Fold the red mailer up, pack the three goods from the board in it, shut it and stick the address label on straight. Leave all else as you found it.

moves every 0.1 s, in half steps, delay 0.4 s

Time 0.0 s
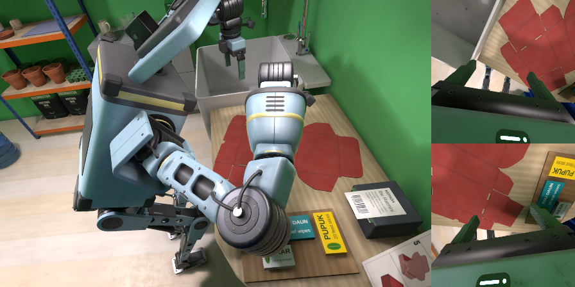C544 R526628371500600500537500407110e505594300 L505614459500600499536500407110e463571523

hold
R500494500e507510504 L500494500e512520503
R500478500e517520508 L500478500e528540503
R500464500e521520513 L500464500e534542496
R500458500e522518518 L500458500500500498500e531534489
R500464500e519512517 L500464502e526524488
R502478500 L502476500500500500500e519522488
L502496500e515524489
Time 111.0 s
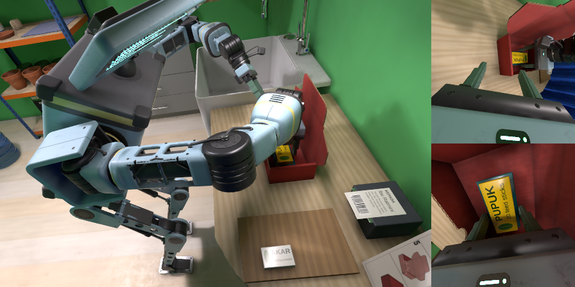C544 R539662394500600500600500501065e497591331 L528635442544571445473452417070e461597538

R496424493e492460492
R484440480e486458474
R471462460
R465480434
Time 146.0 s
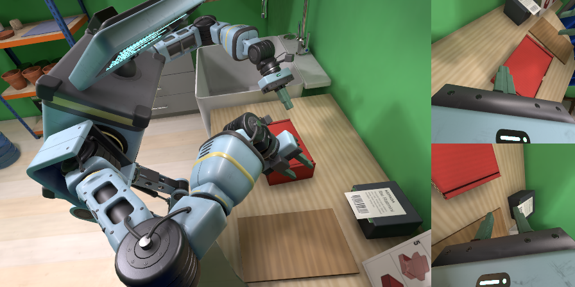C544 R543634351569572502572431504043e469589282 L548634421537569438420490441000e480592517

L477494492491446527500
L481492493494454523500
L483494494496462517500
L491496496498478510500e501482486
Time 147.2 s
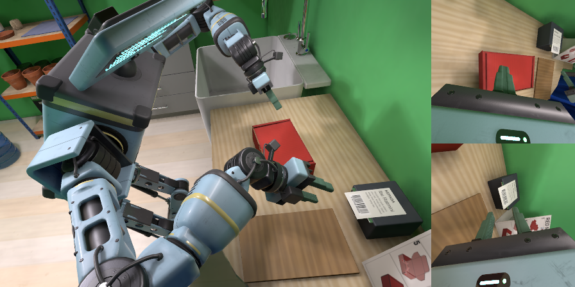C544 R549632334582558502558418503040e457593272 L539630418548581465492465407000e482575507

R539548501502498457496
R545542501501500461500
R549532504501500469500
R547518503502498482500
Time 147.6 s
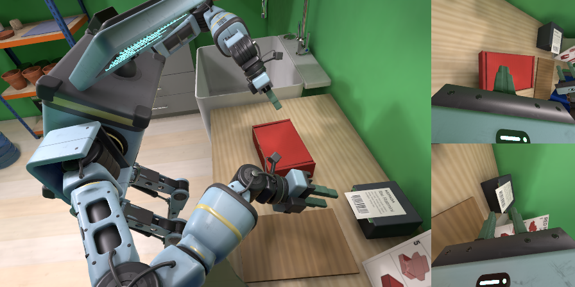C544 R555640334592539502539408502033e458600273 L539630418548581465492464407000e482575508

R543504502499498494497e522504518
R539500501e524494518
R530498503500502500474
R514500501
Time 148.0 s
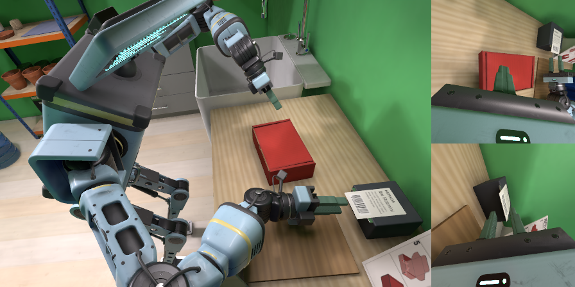C544 R565648334599515503515401501029e463611277 L539630418548581465492465407000e482575508

R502498499500500500500
hold
R499506498
hold
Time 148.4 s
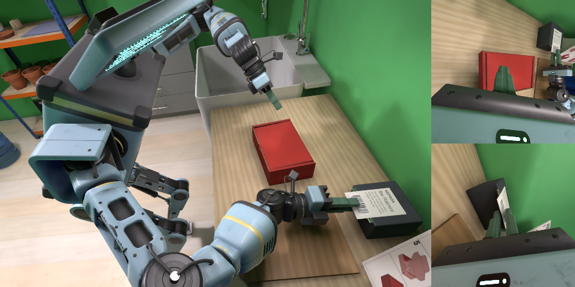C544 R572648335599514503514401501005e468612281 L539630418548581465492464407000e482575508

hold
R488492497
R476476496
R458452496
R451434496
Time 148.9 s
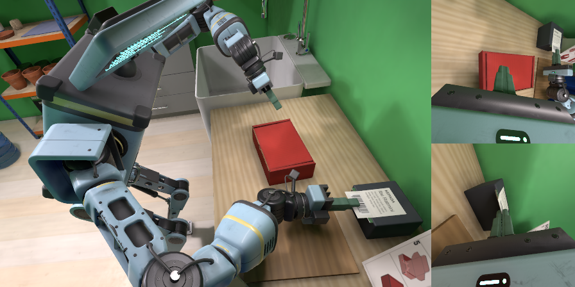C544 R572648335599513504513401501000e468612281 L539630418548581465492464407000e482575508

R457442498
R471458499
R486478499
hold
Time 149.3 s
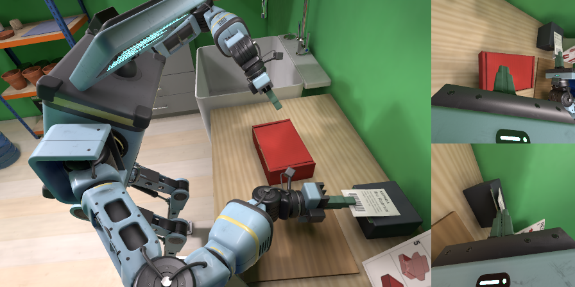C544 R568642334599514503514401501000e465610278 L539630418548581465492464407000e482575508

R500500500
hold
R499500504
R489500520
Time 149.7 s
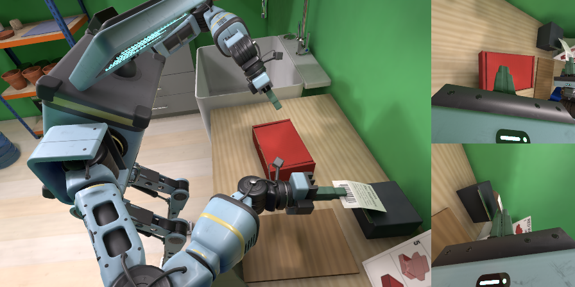C544 R561633334599514503514401501000e460606274 L539630418548581465492464407000e482575508

R478500540500498500500e516496510
R464500561e525498516
R456500578500496500500e533504525
R450502587e541510533
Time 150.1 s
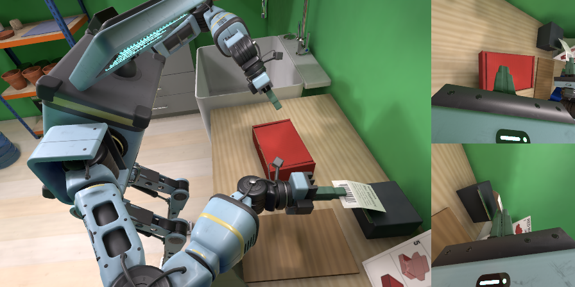C544 R561633334599514503514401501000e460606274 L539630418548581465492464407000e482575508

R450502589500496500500e547512542
R450500589e551510545
R450500589500496500500
R450502589
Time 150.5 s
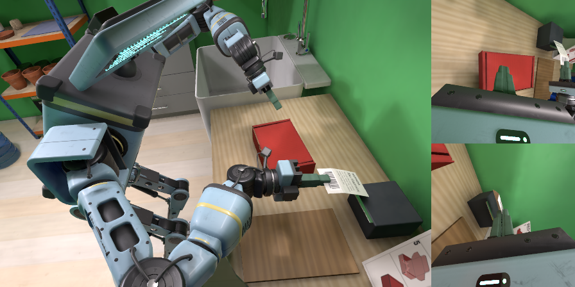C544 R554633346599514505514401501000e465606277 L539629418548581465492464407000e482575508

R450500589500496500500e554518573
R450500587e553516577
R453500581500496500500e546516581
R461506569
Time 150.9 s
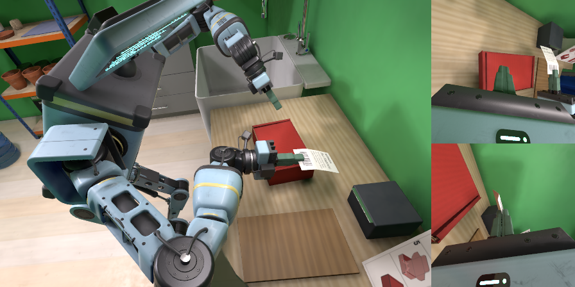C544 R543633365599514508514401502000e476609287 L539630418548581465492465407000e482575508

R472514547 L500502498
R484526525 L504510483
R490532508 L511516462
R494538501 L520526437
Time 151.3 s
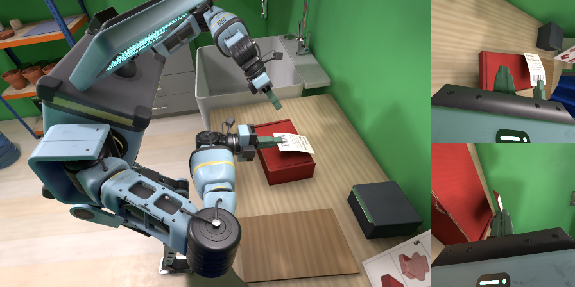C544 R533633384598514510514401502000e487613303 L539630418548581465492465407000e482575508

R494538499 L525534422500502502500e535514424
R496536499 L524534419
R496532499e498512501 L522534425
R496520499 L515532446
